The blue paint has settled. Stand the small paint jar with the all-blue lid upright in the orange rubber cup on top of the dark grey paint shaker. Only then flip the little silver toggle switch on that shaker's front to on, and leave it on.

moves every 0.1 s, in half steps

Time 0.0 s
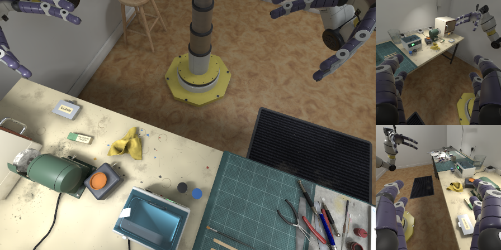C568 R394601364583533456451508413202t529383735i529616735m471616735r471384735e344647491 L579592354413539470464492593202t529617735i529383734m471383734r471617734e684659433

Lt500499500i500501500m500501500r500499500
L496502493t500488500i500512500m500512500r500488500
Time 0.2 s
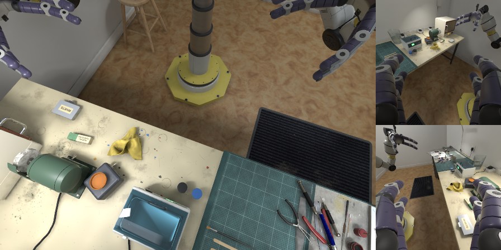C568 R394601364583533456451508413202t529383735i529616735m471616735r471384735e344647491 L579592354413539470464492593202t529616735i529384735m471384735r471616735e684659433

L490506482i500512500m500512500r500488500
L478514465t500490500i500511500m500511500r500489500
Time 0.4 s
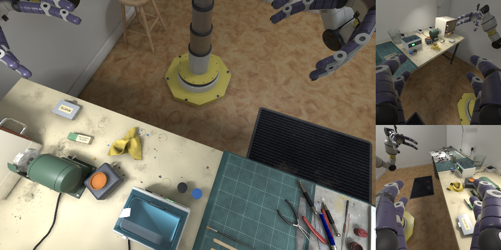C568 R394601364583533456451508413202t529383735i529616735m471616735r471384735e344647491 L577593352413539470464492593185t529605735i529395735m471395735r471605735e684659432

L468520449499498499500t500494500i500511500m500511500r500489500
L460528435499496499500t500495500i500511500m500511500r500489500
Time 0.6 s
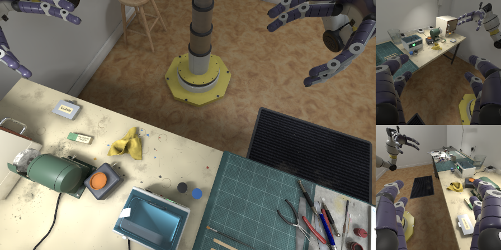C568 R394601364583533456451508413202t529383735i529616735m471616735r471384735e344647491 L574595346414540470464493593174t529601735i529402735m471402735r471598735e683658429

L451532421t500494500i500511500m500511500r500489500e471504466
L447536414497496500500t500493500i500511500m500511500r500489500e463506461
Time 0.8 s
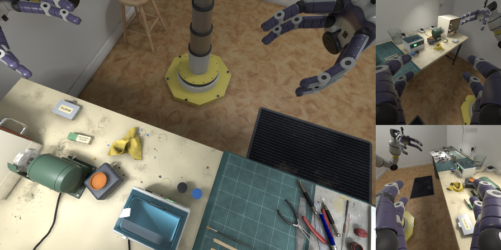C568 R394601364583533456451508413202t529383735i529616735m471616735r471384735e344647491 L570598340414540470464493593166t529599735i529407735m471407735r471593735e681658425

L444536409497494500500t500492500i500511500m500511500r500489500e459508459
L444536409496492499500t500492500i500511500m500511500r500489500e457506461
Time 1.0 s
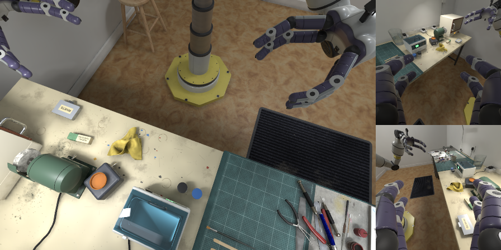C568 R394601364583533456451508413202t529383735i529616735m471616735r471384735e344647491 L562602328414541469463493593151t529592735i529416735m471416735r471584735e677658420

L445536410t500492500i500511500m500511500r500489500e454506461
L445536410496492499500t500491500i500511500m500511500r500488500e450508462
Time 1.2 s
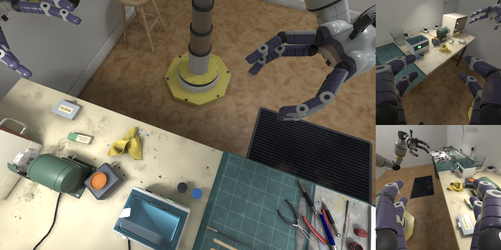C568 R394601364583533456451508413202t529383735i529616735m471616735r471384735e344647491 L557606319415541468463494593139t529587735i529422735m471422735r471578735e672658415

L444538406t500491500i500512500m500512500r500488500e447508462
L444536409497492500500t500491500i500512500m500512500r500488500e447506462
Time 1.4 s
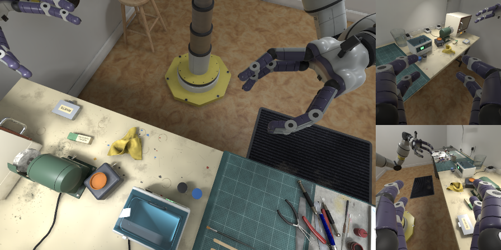C568 R394601364583533456451508413202t529383735i529616735m471616735r471384735e344647491 L551610309415541467462495592125t529580735i529430735m471430735r471570735e666658410

L445538410497492500500t500490500i500512500m500512500r500488500e446506464
L445538410496492499500t500490500i500512500m500512500r500488500e445504465
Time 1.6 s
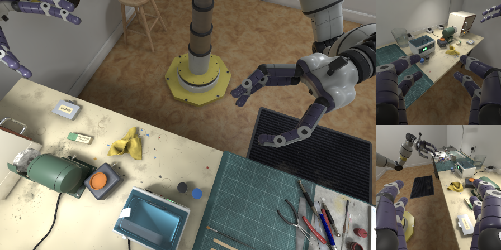C568 R394601364583533456451508413202t529383735i529616735m471616735r471384735e344647491 L545614300416541466461495592111t529574735i529437735m471437735r471562735e661658406

L443538407496492499500t500490500i500512500m500512500r500488500e442502465
L444536409496492499500t500489500i500512500m500512500r500488500e440500464
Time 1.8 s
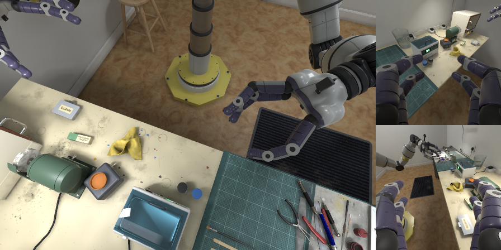C568 R394601364583533456451508413202t529383735i529616735m471616735r471384735e344647491 L539618291416542465460496592097t529567735i529445735m471445735r471555735e655657401

L445538410496492499500t500489500i500512500m500512500r500488500e440498467
L443536407496490499500t500488500i500512500m500512500r500488500e437496464
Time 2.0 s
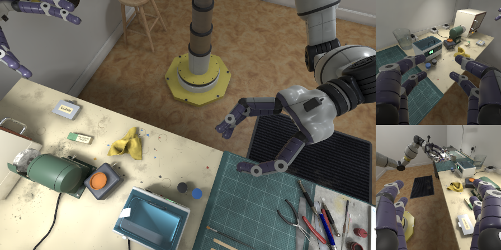C568 R394601364583533456451508413202t529383735i529616735m471616735r471384735e344647491 L533622281417542464459497591082t529560735i529452735m471452735r471548735e648656397

L444536409t500488500i500512500m500512500r500488500e437494467
L445542416497492497500t500488500i500512500m500512500r500488500e439496471
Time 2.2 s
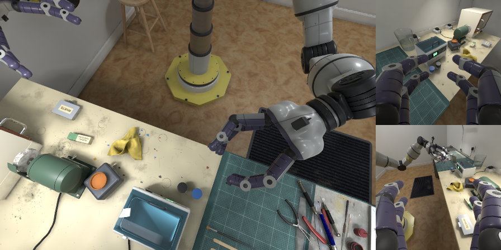C568 R394601364583533456451508413202t529383735i529616735m471616735r471384735e344647491 L527625272417542463458497591067t529552735i529459735m471459735r471540735e642655392

L446550421496492499500t500487500i500506500m500506500r500494500e440498478
L450556437496490499500t500487500i500504500m500504500r500496500e450506491
